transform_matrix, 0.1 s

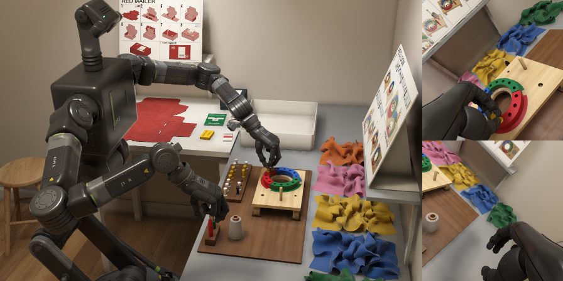R 455 -351 210, 0 0 -100, 98 18 0, 30, tips 15 24 124, 23 69 126, 6 69 125, -10 40 66, -21 39 59. L 550 119 114, 4 -4 -100, -96 27 -5, 0, tips 15 -39 123, 23 -52 125, 5 -56 125, -10 -43 56, -22 -41 51. Base. Camera 767 -1459 1039, -23 86 -46, 97 23 -5
right matrix: -0.183 0.983 0.002 0.455 0.983 0.183 -0.002 -0.351 -0.002 0.002 -1.000 0.210; gripper: 0.030; thumb: 0.015 0.024 0.124; index: 0.023 0.069 0.126; middle: 0.006 0.069 0.125; ring: -0.010 0.040 0.066; little: -0.021 0.039 0.059
left matrix: -0.273 -0.961 0.039 0.550 -0.962 0.271 -0.038 0.119 0.026 -0.048 -0.998 0.114; gripper: 0.000; thumb: 0.015 -0.039 0.123; index: 0.023 -0.052 0.125; middle: 0.005 -0.056 0.125; ring: -0.010 -0.043 0.056; little: -0.022 -0.041 0.051
base: 0.000 0.000 0.000

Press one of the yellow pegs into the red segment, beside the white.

right matrix: -0.183 0.983 0.001 0.456 0.983 0.183 -0.002 -0.351 -0.002 0.000 -1.000 0.210; gripper: 0.029; little: -0.022 0.039 0.059
left matrix: -0.270 -0.962 0.029 0.549 -0.962 0.269 -0.034 0.121 0.025 -0.037 -0.999 0.103; thumb: 0.016 -0.057 0.116; index: 0.021 -0.043 0.121; middle: 0.005 -0.046 0.120; ring: -0.011 -0.043 0.056
